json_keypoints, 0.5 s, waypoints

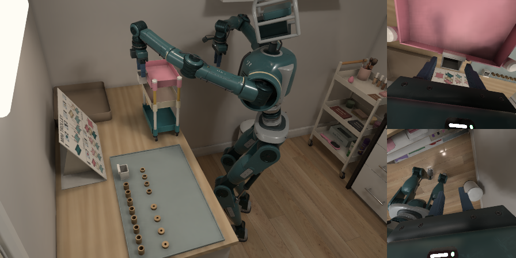R 302 -197 297, 1 0 -100, 48 -88 0, 34. L 621 148 353, 0 -3 -100, -58 81 -2, 67. Base. Camera 93 1391 1049, 15 -77 -61, -97 -24 7
{"right": {"points": [301.2, -197.3, 417.0, 289.4, -173.3, 297.0, 315.5, -220.7, 297.1]}, "left": {"points": [620.7, 151.7, 472.9, 595.3, 183.8, 352.0, 646.2, 112.8, 354.0]}, "base": [0.0, 0.0, 0.000]}

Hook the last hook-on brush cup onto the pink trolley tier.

{"left": {"points": [624.8, 182.8, 479.3, 588.7, 199.0, 357.5, 671.9, 166.9, 361.3]}, "base": [0.1, 0.1, 0.000]}
